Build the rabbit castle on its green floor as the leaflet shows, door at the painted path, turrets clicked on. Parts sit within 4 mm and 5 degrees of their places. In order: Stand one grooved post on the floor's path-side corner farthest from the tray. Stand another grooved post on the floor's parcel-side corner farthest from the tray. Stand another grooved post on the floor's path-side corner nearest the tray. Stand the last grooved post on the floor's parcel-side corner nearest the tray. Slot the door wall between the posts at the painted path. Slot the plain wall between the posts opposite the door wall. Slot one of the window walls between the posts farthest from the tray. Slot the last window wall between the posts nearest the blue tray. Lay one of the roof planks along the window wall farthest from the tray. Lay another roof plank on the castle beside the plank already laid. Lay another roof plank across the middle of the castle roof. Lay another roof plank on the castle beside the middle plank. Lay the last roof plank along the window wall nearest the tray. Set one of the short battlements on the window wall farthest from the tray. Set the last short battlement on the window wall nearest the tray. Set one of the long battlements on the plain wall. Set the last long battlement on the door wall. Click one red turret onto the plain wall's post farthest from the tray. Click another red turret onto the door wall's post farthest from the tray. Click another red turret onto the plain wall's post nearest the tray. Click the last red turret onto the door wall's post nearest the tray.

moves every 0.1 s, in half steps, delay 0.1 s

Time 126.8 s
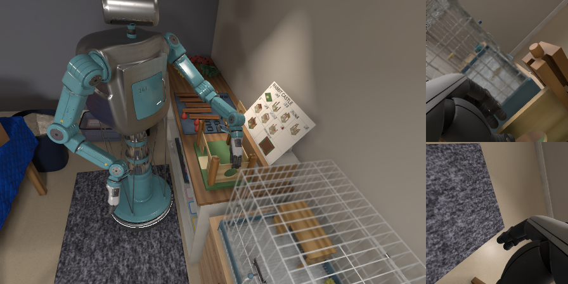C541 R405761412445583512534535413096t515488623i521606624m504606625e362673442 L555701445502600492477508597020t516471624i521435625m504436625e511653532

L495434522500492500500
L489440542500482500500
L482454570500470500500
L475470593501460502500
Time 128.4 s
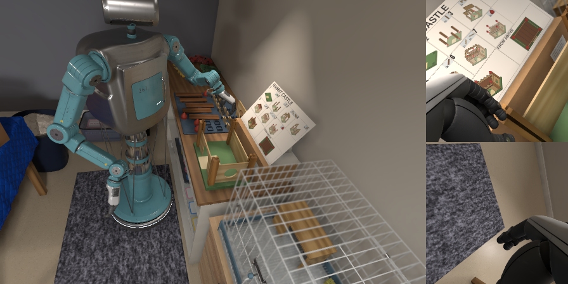C541 R405761412445583512534535413096t515488623i521606624m504606625e361673442 L548679528508600499401508508020t516471624i521435625m504436625e493662591

L542532613501456502500
L548540612503466501500
L554542610503478501500
L559540607503488501500e479474541
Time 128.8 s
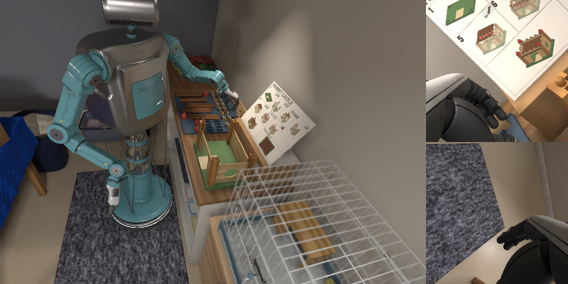C541 R405761412445583512534535413096t515488623i521606624m504606625e361673442 L557686552507600501403507478020t516471624i521435625m504436625e486660600

L564538604
L567536602
L569536601
L572534597
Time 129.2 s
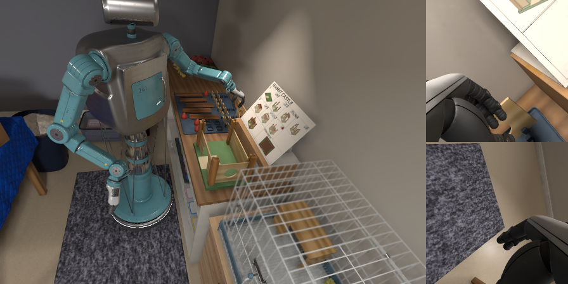C541 R405761412445583512534535413096t515488623i521606624m504606625e362673442 L571694574506600502403506475020t516471624i521435625m504436625e483655607

L569532589499500498500
L562528577
L544522555
L528514534
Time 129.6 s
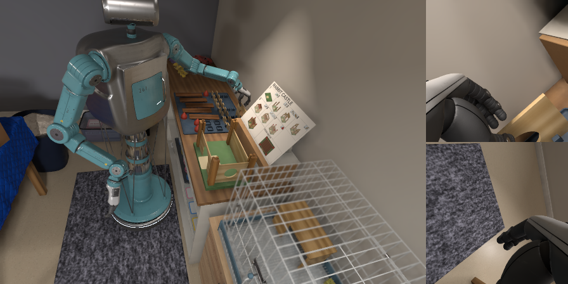C541 R405761412445583512534535413096t515488623i521606624m504606625e362673442 L585700592506600502403506475020t516471624i521435625m504436625e488652608

L513508518
hold
hold
hold
L499508498
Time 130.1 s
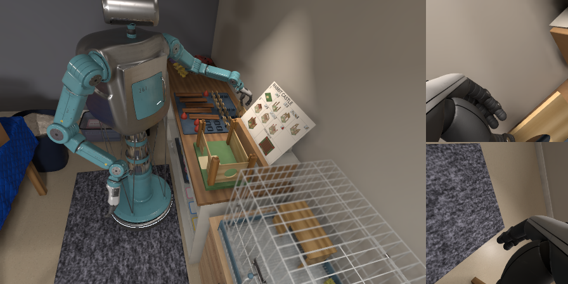C541 R405761412445583512534535413096t515488623i521606624m504606625e362673442 L587702595506600502403507475020t516471624i521435625m504436625e490651607

L499516498
L501528497
L501534497
L499530498
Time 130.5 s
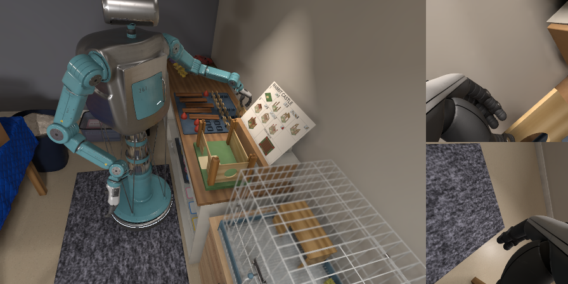C541 R405761412445583512534535413096t515488623i521606624m504606625e362673442 L587705595507600502403507475020t516471624i521435625m504436625e490652606

L500520500
L500510500
hold
hold
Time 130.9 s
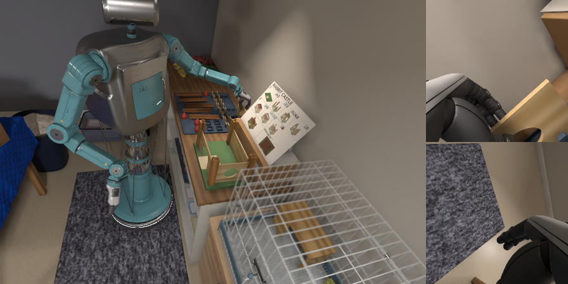C541 R405761412445583512534535413096t515488623i521606624m504606625e362673442 L587710595506600502403507475020t516471624i521435625m504436625e490654604

Lt500495500i500504500m500505500
hold
Lt500495500i500504500m500506500
Lt500495500i500504500m500506500
Lt499495500i500504500m500506500
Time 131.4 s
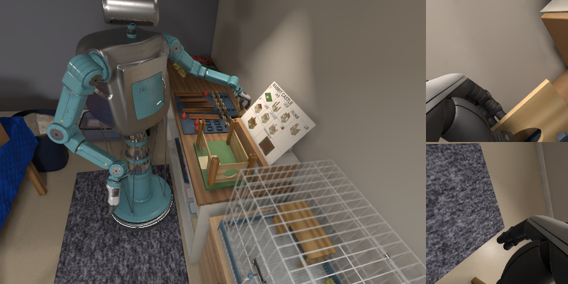C541 R405761412445583512534535413096t515488623i521606624m504606625e362673442 L587710595507600502403507475011t516466625i521439625m504440626e490654604

Lt499495500i500504500m500506500
Li500504500m500503500
Lt500500499i500504500m500501499
Li500505500
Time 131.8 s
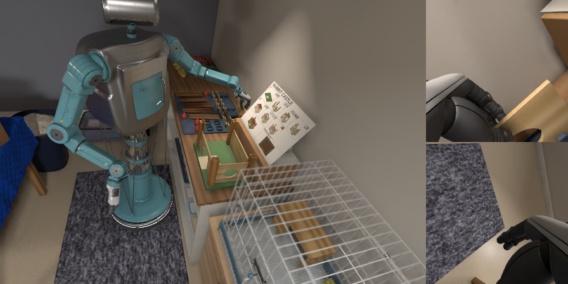C541 R405761412445583512534535413096t515488623i521606624m504606625e362673442 L587709595507600502403507475004t515463625i521443625m504445627e490654604

Lt500500499i500505500
Lt501490498i499503499m501504499
Lt501482495i499506497m501507498
Lt502476492i499510495m501508497
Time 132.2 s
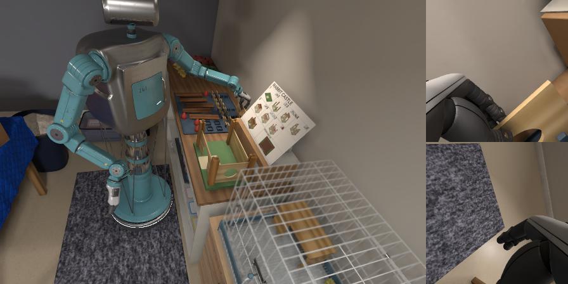C541 R405761412445583512534535413096t515488623i521606624m504606625e362673442 L587710595507600502403507475003t515464625i521446626m504446625e490654604

Lt502479492i499511495m500509496
Li499513494m500510495
hold
Li499512495
hold
hold
Lt503480492
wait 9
Le494522483
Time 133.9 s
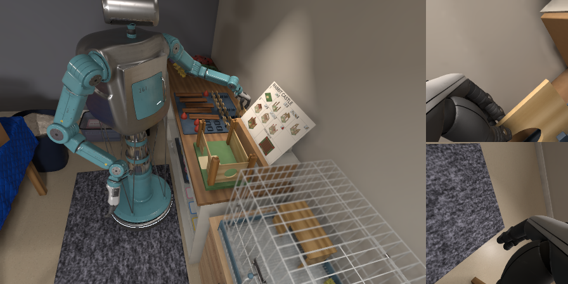C541 R405761412445583512534535413096t515488623i521606624m504606625e362673442 L587710595506600502403507475000t515461625i521446625m503446626e490654604

Le490540464
Le492544456
L500500500502498499500e494538457
Le497524469
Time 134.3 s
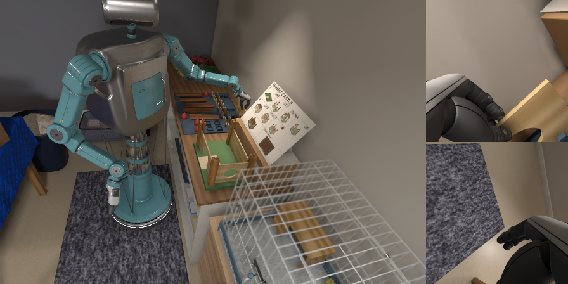C541 R405761412445583512534535413096t515488623i521606624m504606625e361673442 L587710595507600502403507475000t515461625i521446625m503446626e488660598

hold
hold
L500500500500500500500
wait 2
L500490500
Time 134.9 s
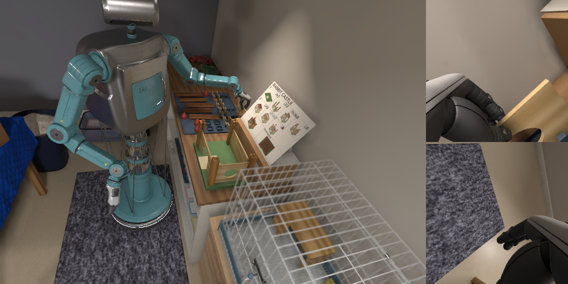C541 R405761412445583512534535413096t515488623i521606624m504606625e362673442 L587710595507600502403507475000t515461625i521446625m503446626e488663594

L500476500
L500454500
L497434499
L486424492
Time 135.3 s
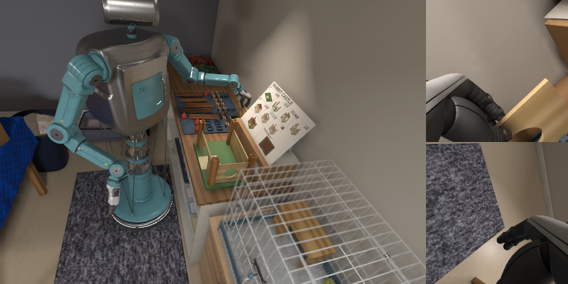C541 R405761412445583512534535413096t515488623i521606624m504606625e362673442 L587705595507600502403507475000t515461625i521446625m503446626e488662596

L472424482
L450432465
L431442449
L416452437498502501500
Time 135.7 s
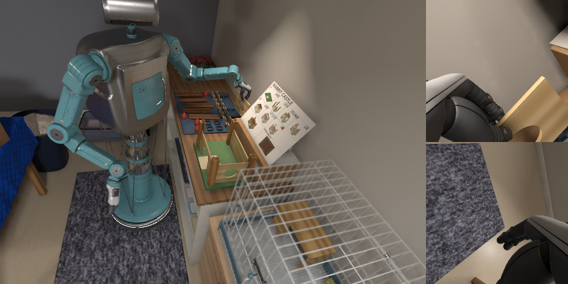C541 R405761412445583512534535413096t515488623i521606624m504606625e362673442 L581689591507600502403508475000t516461625i521445625m503447626e485661599

L412458430498504501500
L416458429499514503500
L426458430499526503500
L438458435499538503500
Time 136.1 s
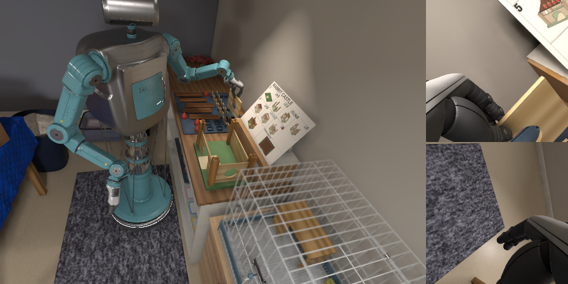C541 R405761412445583512534535413096t515488623i521606624m504606625e362673442 L563679577508600502402508480000t516461625i521445625m503447626e477664600

L449458437498548501500
L458458439498554501500
L461456437498556501500
L465456435498556504500
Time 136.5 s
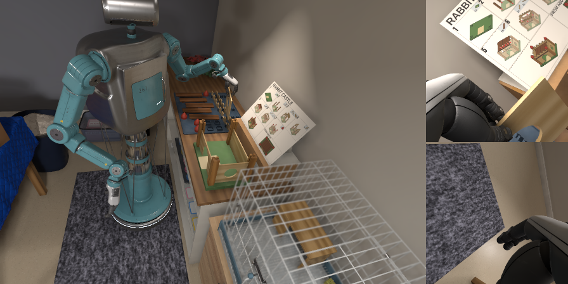C541 R405761412445583512534535413096t515488623i521606624m504606625e362673442 L552669563508600499401508512000t516461625i521445625m503447626e475663603

L469454435497556502500
L474454431498558501500
L475456429498558501500
L478456427497556502500
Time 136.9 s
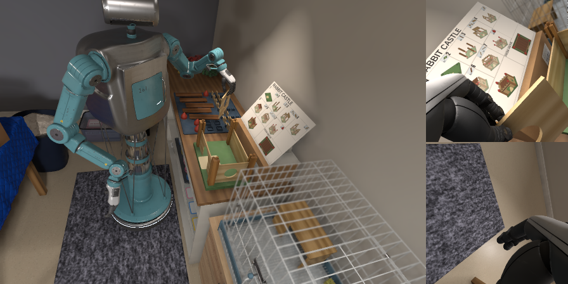C541 R405761412445583512534535413096t515488623i521606624m504606625e362673442 L545660549506600496414507551000t516461625i521445625m503447626e483657605

L483454426497556502500
L484458425497558502500
L486466424497556502500
L487486430498550501500
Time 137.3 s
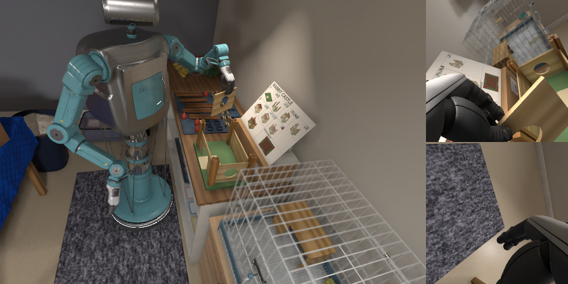C541 R405761412445583512534535413096t515488623i521606624m504606625e362673442 L540651533502600493443507582000t516461625i521445625m503447626e497649604

L490504438498544501500
L492516453498534501500
L496520470498522501500
L498514485
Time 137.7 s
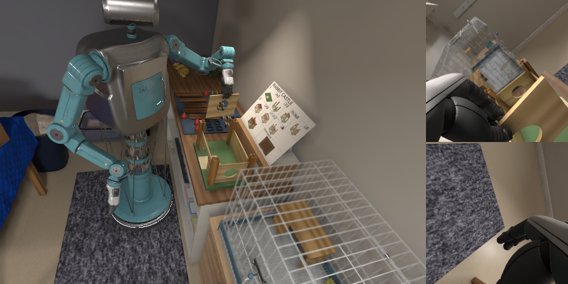C541 R405761412445583512534535413096t515488623i521606624m504606625e362673442 L537651520499600493471506596000t516461625i521445625m503447626e506646598

hold
hold
hold
L502502499500506500500
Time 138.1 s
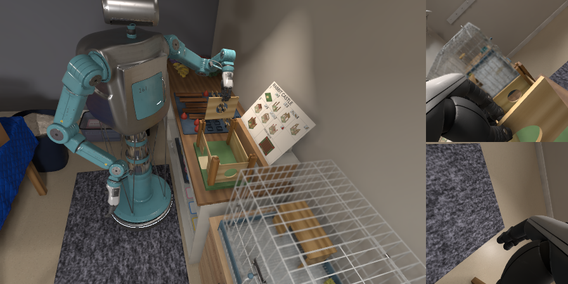C541 R405761412445583512534535413096t515488623i521606624m504606625e362673442 L537652518498600493475507597000t516461625i521445625m503447626e506647597

L502504499500512500500
L502508499503514501500
L500512500503514501500
L500512500502510499500
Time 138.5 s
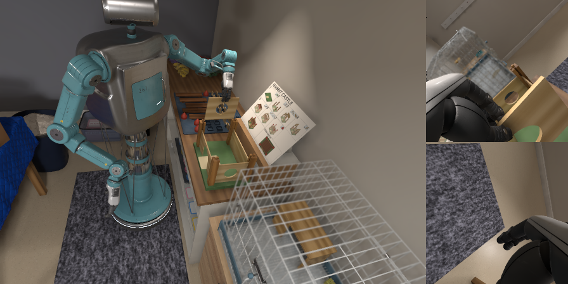C541 R405761412445583512534535413096t515488623i521606624m504606625e362673442 L537654518498600494482506598000t516461625i521445625m503447626e507646596

L500510500500506500500
hold
L500502500
hold
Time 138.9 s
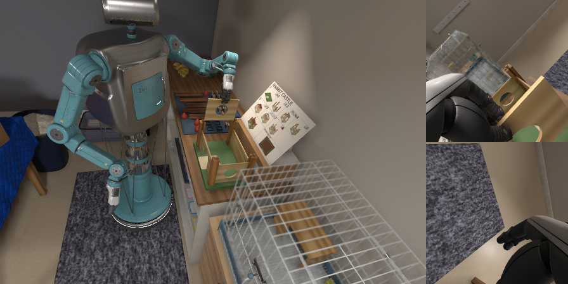C541 R405761412445583512534535413096t515488623i521606624m504606625e362673442 L537656518497600494487505599000t516461625i521445625m503447626e506647596

hold
hold
L500502500502498499500
L500504500
L500506500
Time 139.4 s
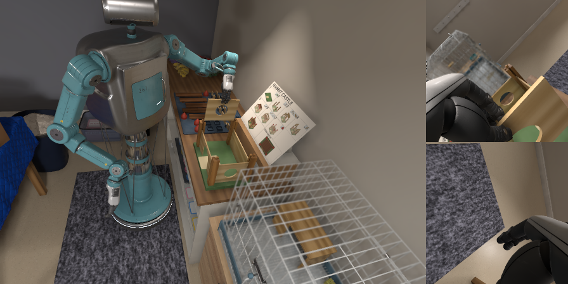C541 R405761412445583512534535413096t515488623i521606624m504606625e362673442 L538656518498600495487505599000t516461625i521445625m503447626e506647596

L500508500501500502500
L503506501
L506502501
L501502502500500496500
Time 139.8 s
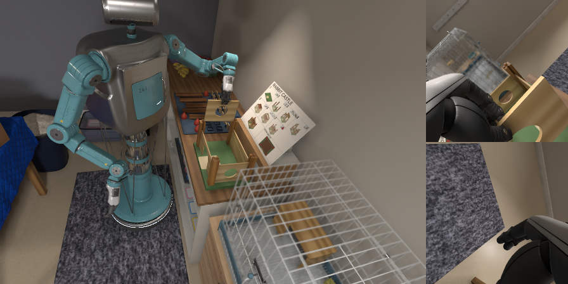C541 R405761412445583512534535413096t515488623i521606624m504606625e362673442 L538657518497600496487504599000t516461625i521445625m503447626e506647596

L494504499502500492500
L492506498
L493508497
L497508499
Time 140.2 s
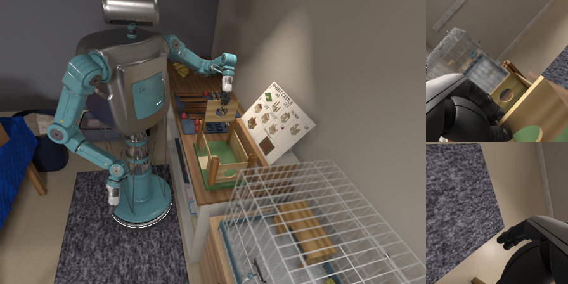C541 R405761412445583512534535413096t515488623i521606624m504606625e362673442 L537658518501600496487504599000t516461625i521445625m503447626e505648597

hold
hold
L500500500
L500510500
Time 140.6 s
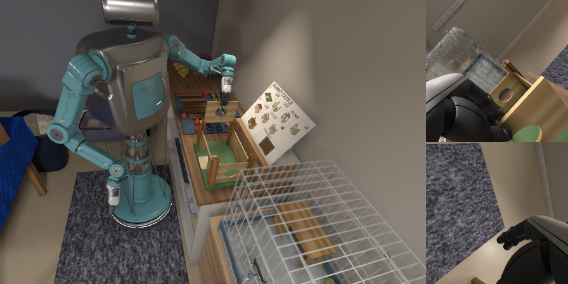C541 R405761412445583512534535413096t515488623i521606624m504606625e362673442 L537659518501600496487504599000t516461625i521445625m503447626e505648597

L500522500
L500538500
L500554500e475526501
L500564500
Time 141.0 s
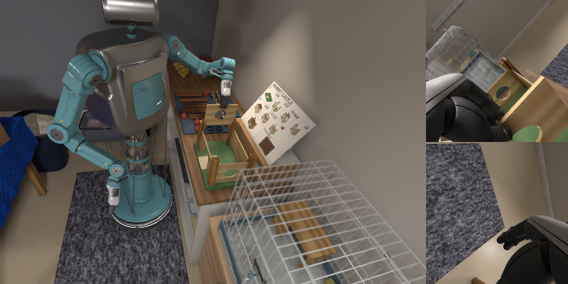C541 R405761412445583512534535413096t515488623i521606624m504606625e362673442 L537666518501600496487504599000t516461625i521445625m503447626e503650597

L500568500
L498570501
L498572501
L500572500
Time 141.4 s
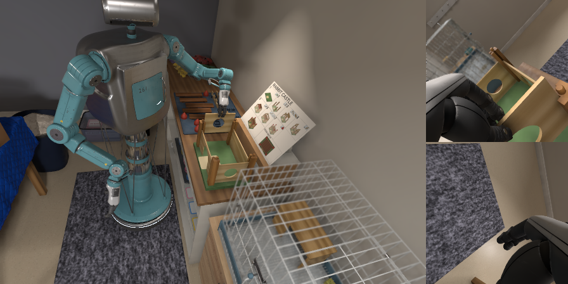C541 R405761412445583512534535413096t515488623i521606624m504606625e361674442 L537681518501600496487504599000t516461625i521445625m503447626e496655598

L500570500
L500568500
L500564500
L500554500
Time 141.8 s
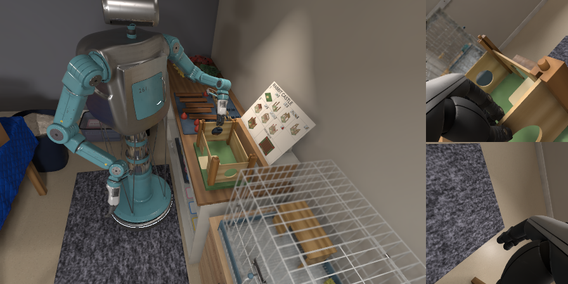C541 R405761412445583512534535413096t515488623i521606624m504606625e361674442 L537696518500600497487504599000t516461625i521445625m503447626e491660597

L500540500e483516492
L500524500
L499512498
L500504500
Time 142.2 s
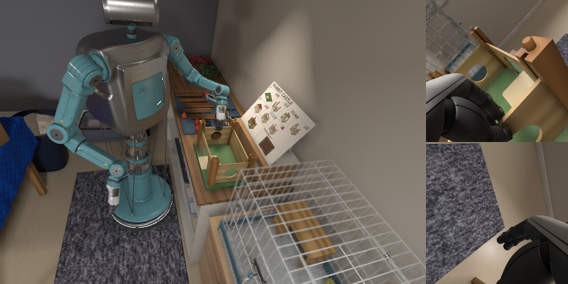C541 R405761412445583512534535413096t515488623i521606624m504606625e361673442 L537704518501600496487504599000t516461625i521445625m503447626e488663596

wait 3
L500502500t501490497i499506498m501504498
Lt499500500i500501500m500501500
Lt500501500i500499500m500499500
Lt500501500i500498500m500498500
Lt500501500i500498500m500497500
Lt500502500i500497500m500497500
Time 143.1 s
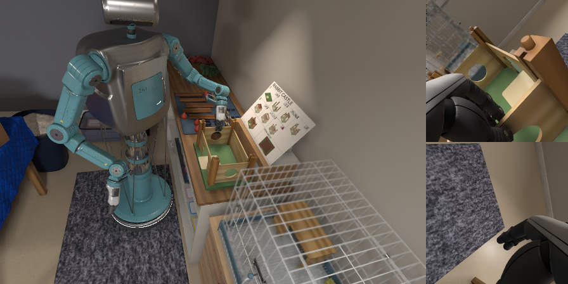C541 R405761412445583512534535413096t515488623i521606624m504606625e361674442 L537704518501600497487504599004t516464625i521444626m503446626e488663596

Lt500509499i500492499m500491499
Lt500513499i500487499m500486499
Lt499516500i500483500m501486500
Lt499518500i500482500m501484500
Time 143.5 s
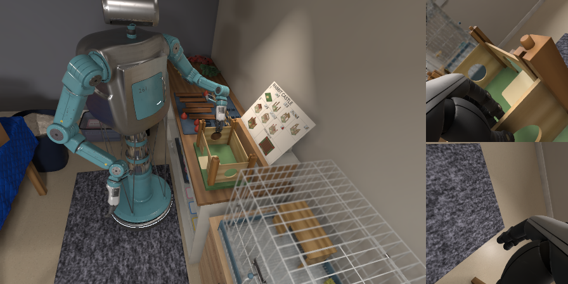C541 R405761412445583512534535413096t515488623i521606624m504606625e361674442 L537704518501600497487504599018t516470624i521437625m503437625e488663596

Lt499515500i500486500m501484500
Lm500488500
Li500496500
Lm500498500
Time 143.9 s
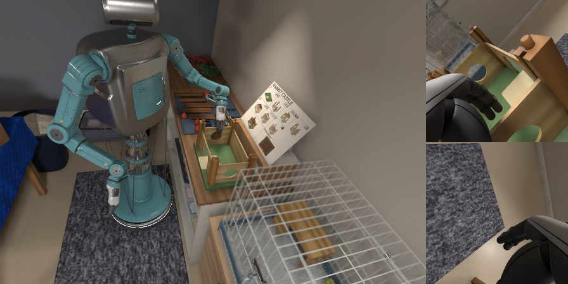C541 R405761412445583512534535413096t515488623i521606624m504606625e361674442 L537704518501600496487504599055t515488624i521418625m504418625e488663596

hold
hold
L500494500
L500484500
L501470506
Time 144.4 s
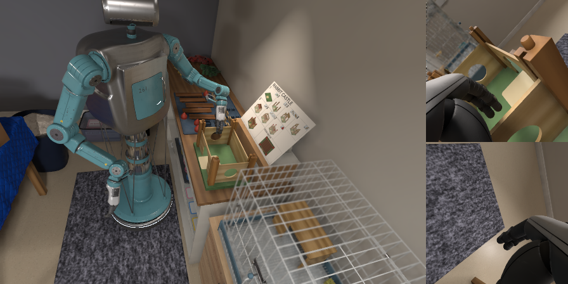C541 R405761412445583512534535413096t515488623i521606624m504606625e361674442 L537704518501600496487504599058t515490624i521417625m504416625e488663596

L503456517
L505454535
L509464553
L512484573
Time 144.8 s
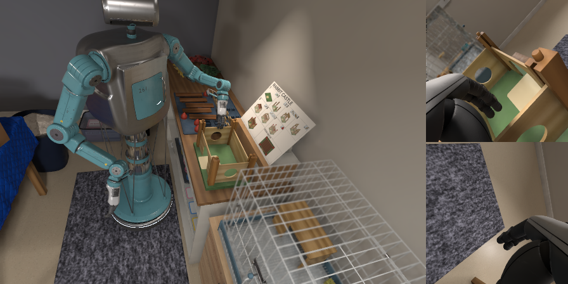C541 R405761412445583512534535413096t515488623i521606624m504606625e361673442 L538695522501600496487504599058t515490624i521417625m504416625e489659600

L511508587503498501500
L508528594e459484537
L504540594
L498546593
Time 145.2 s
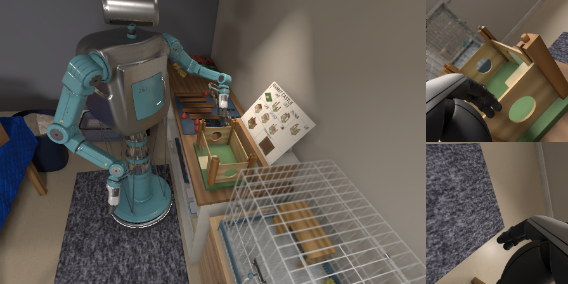C541 R405761412445583512534535413096t515488623i521606624m504606625e361673442 L540696540501600497486503599058t515490624i521417625m504416625e483653609

L491548592503498501500
L484548592
L477548589
L469548587503498501500
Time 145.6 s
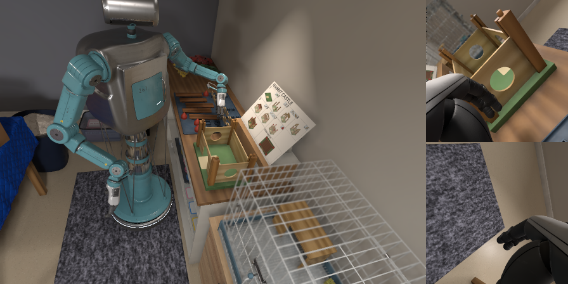C541 R405761412445583512534535413096t515488623i521606624m504606625e362673442 L538706560501600498485502599058t515490624i521417625m504416625e473652614

L463548584
L456548581
L452548579503500501500
L452544574
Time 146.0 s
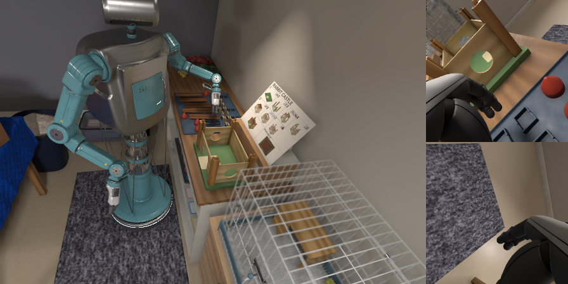C541 R405761412445583512534535413096t515488623i521606624m504606625e362673442 L530716578501600498484502599058t515490624i521417625m504416625e462652616

L456540565503498501500
L463532551
L476522534
L485512518
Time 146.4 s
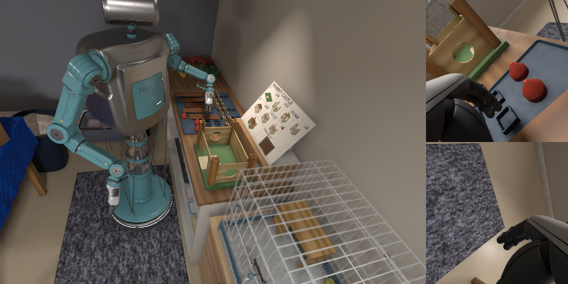C541 R405761412445583512534535413096t515488623i521606624m504606625e362673442 L521725592500600499483501599058t515490624i521417625m504416625e455652616

hold
hold
hold
L500508500
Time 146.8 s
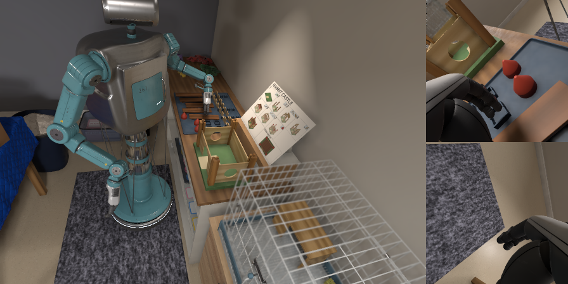C541 R405761412445583512534535413096t515488623i521606624m504606625e362673442 L519726595500600500483500599058t515490624i521417625m504416625e453652616

L500518500
L500530500
L500538500503500501500
L500538500
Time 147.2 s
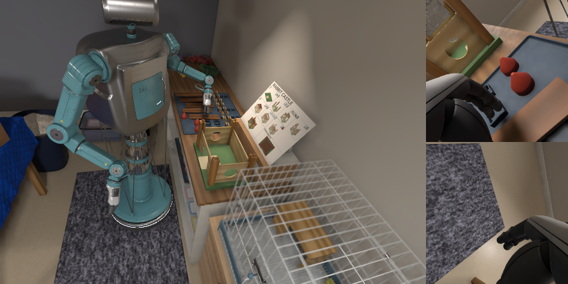C541 R405761412445583512534535413096t515488623i521606624m504606625e362673442 L519730595500600500483500599058t515490624i521417625m504416625e454654615

L499534498
L500522500
L500512500
hold
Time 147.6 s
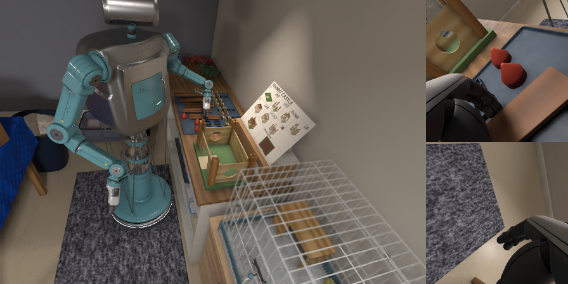C541 R405761412445583512534535413096t515488623i521606624m504606625e362673442 L519737595500600501483499599058t515490624i521417625m504416625e457657612

L500502500
hold
L500500500
Lt500497500i500503500m500503500
Lt500491500i500509500m500508500
Lt500498500i500501500m500502500
